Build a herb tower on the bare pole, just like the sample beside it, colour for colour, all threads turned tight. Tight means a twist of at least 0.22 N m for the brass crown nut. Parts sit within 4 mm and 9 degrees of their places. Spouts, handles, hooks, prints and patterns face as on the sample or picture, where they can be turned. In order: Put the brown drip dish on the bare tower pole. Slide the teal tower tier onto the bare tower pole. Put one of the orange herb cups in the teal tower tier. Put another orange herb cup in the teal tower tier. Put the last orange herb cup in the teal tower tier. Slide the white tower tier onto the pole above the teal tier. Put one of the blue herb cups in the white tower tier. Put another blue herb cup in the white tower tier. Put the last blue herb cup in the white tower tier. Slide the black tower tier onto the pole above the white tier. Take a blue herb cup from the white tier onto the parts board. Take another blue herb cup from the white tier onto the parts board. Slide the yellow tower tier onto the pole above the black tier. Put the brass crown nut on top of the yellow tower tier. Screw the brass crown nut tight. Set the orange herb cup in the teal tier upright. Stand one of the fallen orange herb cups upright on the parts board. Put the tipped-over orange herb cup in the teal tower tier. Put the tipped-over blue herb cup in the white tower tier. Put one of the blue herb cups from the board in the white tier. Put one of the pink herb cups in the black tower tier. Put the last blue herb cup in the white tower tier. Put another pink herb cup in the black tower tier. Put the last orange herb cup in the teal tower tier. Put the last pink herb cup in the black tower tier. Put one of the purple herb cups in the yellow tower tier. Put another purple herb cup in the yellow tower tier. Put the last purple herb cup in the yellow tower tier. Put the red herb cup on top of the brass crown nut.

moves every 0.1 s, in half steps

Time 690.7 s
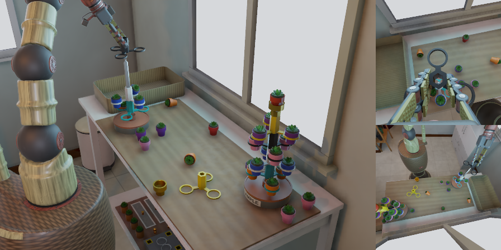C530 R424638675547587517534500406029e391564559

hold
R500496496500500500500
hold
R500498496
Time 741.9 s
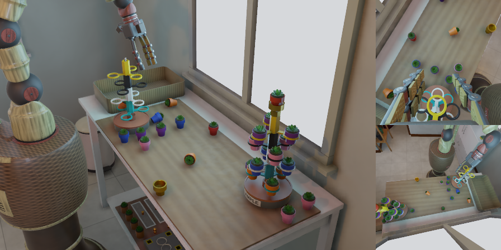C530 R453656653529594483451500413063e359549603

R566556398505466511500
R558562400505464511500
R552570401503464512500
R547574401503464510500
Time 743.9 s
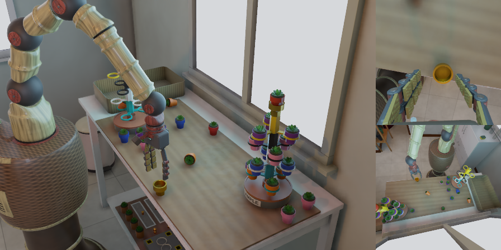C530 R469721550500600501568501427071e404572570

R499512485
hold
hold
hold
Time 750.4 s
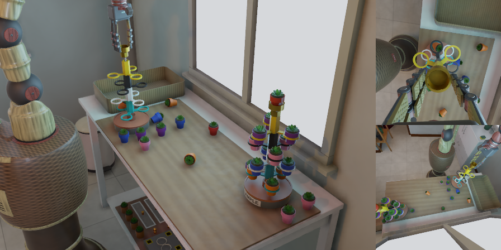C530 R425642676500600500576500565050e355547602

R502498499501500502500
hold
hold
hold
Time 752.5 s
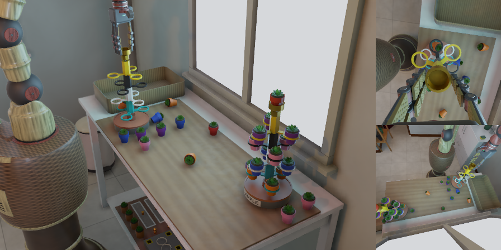C530 R426645676500600500576500565050e356547603

hold
hold
R501498497500500500510
hold
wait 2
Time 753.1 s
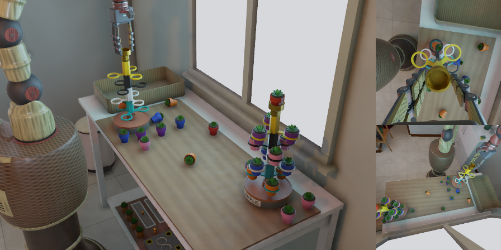C530 R426646676500600500576500565053e356547603

hold
hold
hold
hold
R498498496500476500500
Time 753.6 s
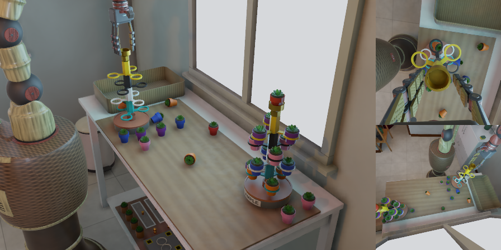C530 R426645676500600500576500565061e356547603

R498498496500448500500
R498498496500416500500
R499500498500394500500
R499500498501382502500
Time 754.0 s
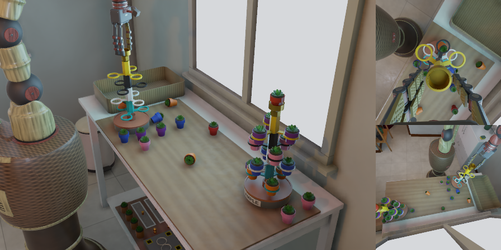C530 R426646675501600500533500594061e356547603

R499500498501382502500
R499500498500396500500
R498500496500418500484
R498498496500448500500
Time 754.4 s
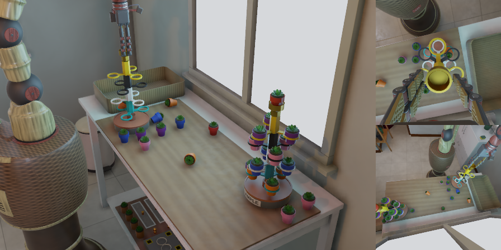C530 R426646676500600500462500592061e356547603

R498496496502472499500
hold
R499498498500496500500
hold
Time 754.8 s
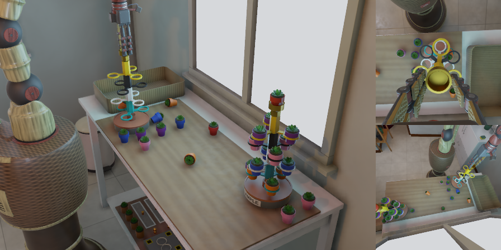C530 R425646676501600500450500587051e356547603

R501498497
hold
R501498497500502500492
hold
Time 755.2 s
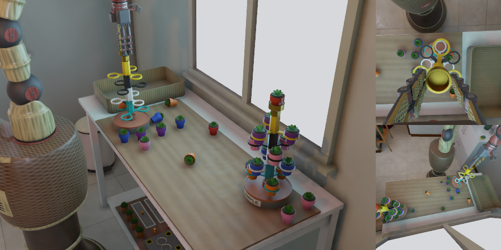C530 R425646676500600500450500587051e356547603

hold
R501498497500524500500
R501498497500552500500
R501498497500584500500
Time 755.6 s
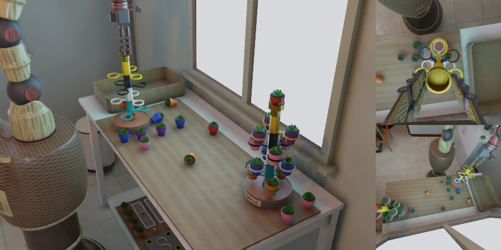C530 R425646676500600500465500594050e356547603

R501498497500606500500
R500498496500620500500
R500498496499624498500
R500498496499624498500
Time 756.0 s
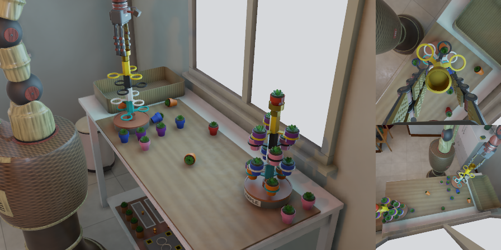C530 R426646676500600500543500590050e356547603

R500498496500622500500
R502498495500622500500
R500498496500622500500
R500498496500624500500
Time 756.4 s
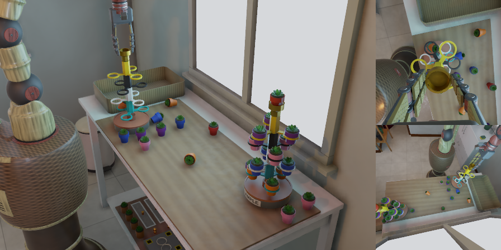C530 R426646676500600500597500526050e356547603

R500498496500624500500
R500498496500622500500
R500498496500622500500
R500498496500624500500
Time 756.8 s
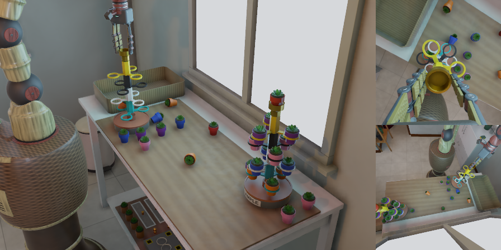C530 R426646676500600500588500453050e356547603

R500498496500624500500
R500498496498622501500
R498496496498622501500
R498496496499624498500
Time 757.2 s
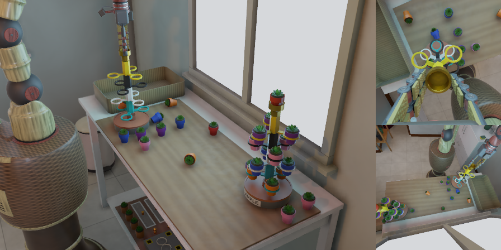C530 R426646676499600500510500401050e357548604

R498496496499624498500
R498496496497622499500
R498496496498622501500
R498496496500622500500
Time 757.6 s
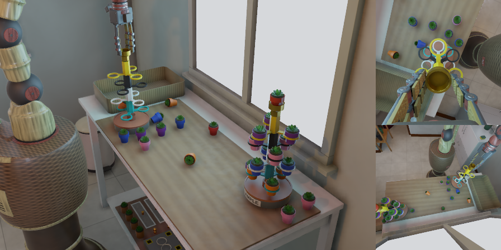C530 R426646676500600500431500428050e356547603

R498496496500624500500
R499496498500624500500
R499496498500620500500
R501496497500602500500
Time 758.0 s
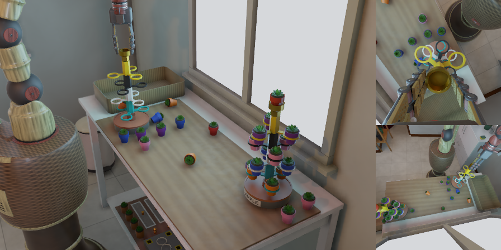C530 R426646676500600500400500505050e356547603

R501496497500582500500
R501496497500554500500
R501496497500528500510
R501496497500510500500
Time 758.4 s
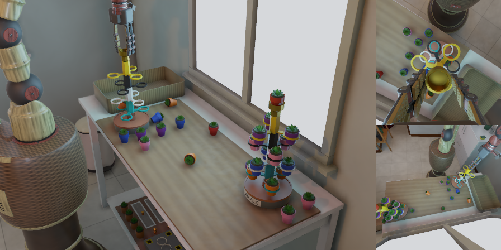C530 R426647676500600500411500545050e356548603

hold
hold
hold
hold
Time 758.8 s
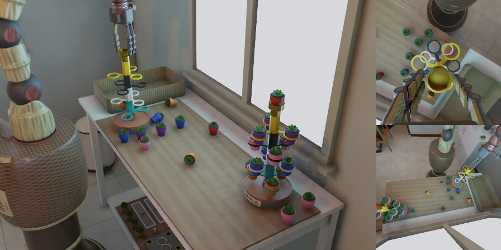C530 R426646676500600500411500546061e356548603

hold
hold
R498498496500476500500
R498498496500448500500
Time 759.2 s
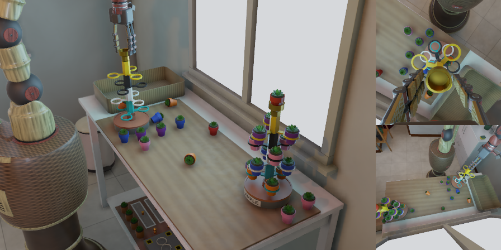C530 R426646676500600500407500537061e356548603

R499496498500416500500
R499496498501394502500
R499498498501380502500
R500498496500378500500
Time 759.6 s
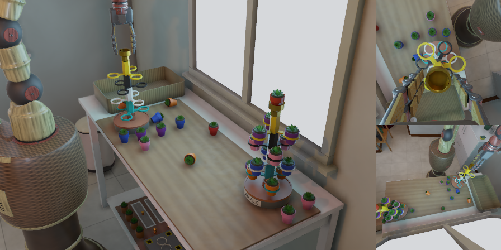C530 R426647676500600500407500464061e356548603

R500498496500378500500
R498496496500378500500
R499498498500378500500
R501496497500376500500
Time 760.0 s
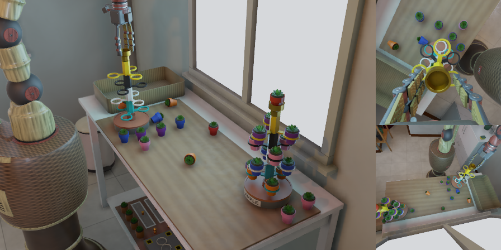C530 R426646676500600500467500406061e356548603

R501498497501376502500
R501498497501378502500
R498498496500378500500
R498496496500378500500
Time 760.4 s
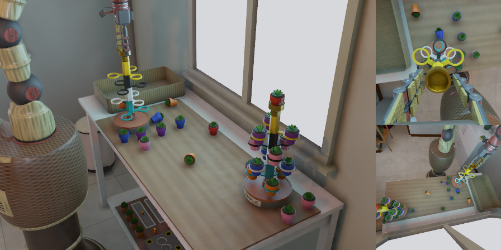C530 R426647676500600500550500414061e356548603

R498496496500378500500
R501498497500378500500
R501498497500378500500
R499498498500378500500
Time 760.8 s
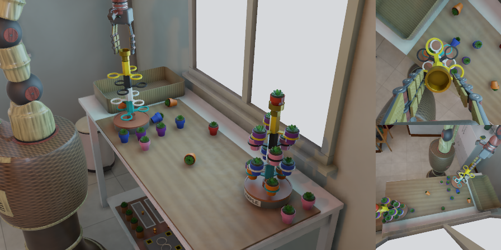C530 R426647676500600499598500482061e356548603

R499498498501376502500
R499498498501376502500
R501498497500378500500
R501496497502378499500
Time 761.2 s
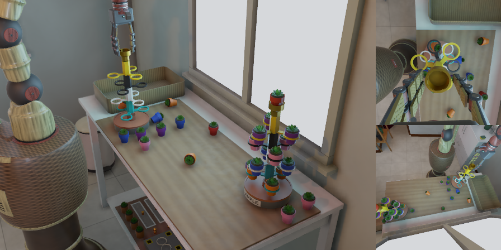C530 R426647676500600499577500563061e356548604

R498496496500378500500
R498496496500378500500
R499498498500378500500
R501498497501380502500
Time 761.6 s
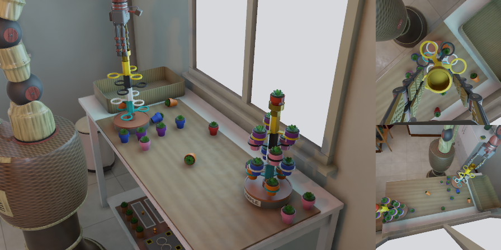C530 R426647676500600500502500600061e356548603

R501498497501396502500
R500498496500418500484
R498498496502448499500
R498496496502472499500
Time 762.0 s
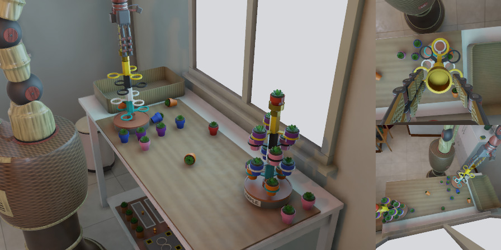C530 R426647676500600500455500589060e356548603

R499496498500490500500
hold
hold
hold
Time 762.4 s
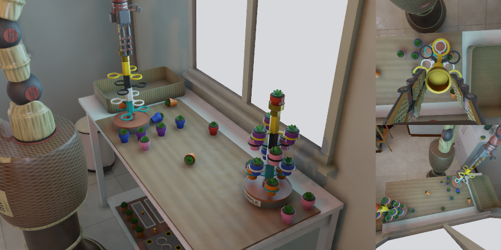C530 R426647676500600500451500587050e356548603

R501498497500500500493
R501498497500500500504
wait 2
R500498496500524500500
R500498496500552500500
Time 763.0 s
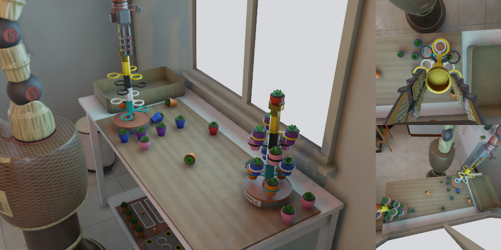C530 R426647676500600500456500590050e356548603

R500498496500584500500
R500498496500606500500
R500498496500620500500
R500498496499622498500
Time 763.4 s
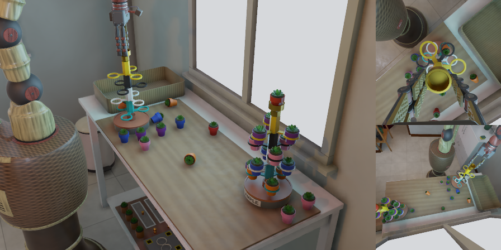C530 R426647676500600500523500597050e356548603

R500498496499622498500
R500498496500622500500
R500498496500624500500
R500498496500624500500
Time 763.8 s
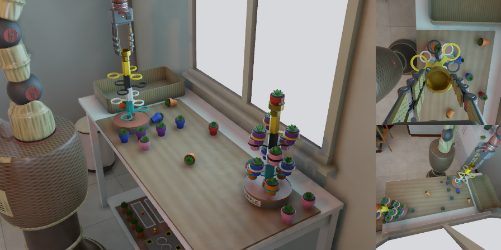C530 R426647676500600500589500546050e356548603

R500498496500622500500
R500498496500622500500
R500498496500624500500
R500498496500624500500
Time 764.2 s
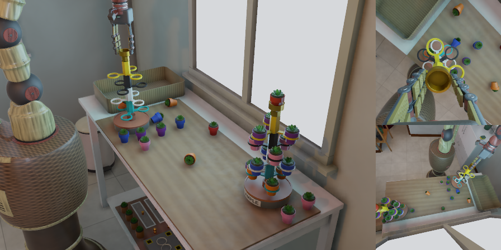C530 R426647676500600500592500462050e356548603

R501498497500622500500
R501498497500622500500
R501498497500622500500
R500498496500624500500
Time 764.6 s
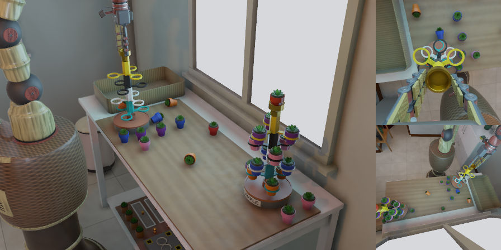C530 R426647676500600500531500405050e356548603

R500496496500624500500
R500496496500622500500
R500496496500622500500
R500496496497622499500
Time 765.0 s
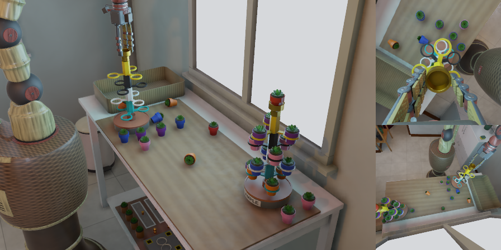C530 R426647676500600501448500415050e356548603

R500496496498622501500
R500496496500622500500
R500496496500624500500
R500496496498620501500
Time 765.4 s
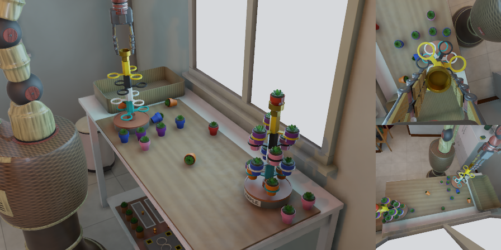C530 R426647676500600501401500484050e356548603

R500496496498604501500
R500496496498582501500
R500496496500552500500
R500496496500528500510
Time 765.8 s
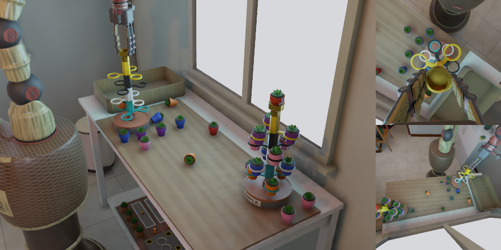C530 R426647676500600501409500542050e356548603

R500496496500512500500
hold
hold
hold
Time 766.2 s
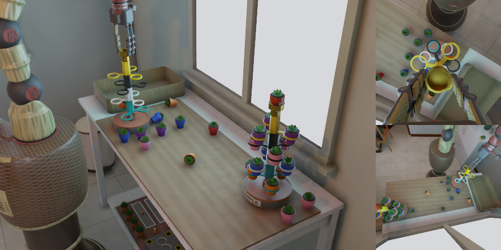C530 R426647676500600501412500547051e356548603

hold
hold
hold
hold
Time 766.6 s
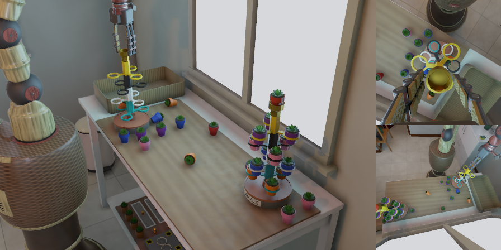C530 R426647676500600500412500547060e356548603

hold
R498496496500476500500
R498496496500448500500
R499498498500416500500
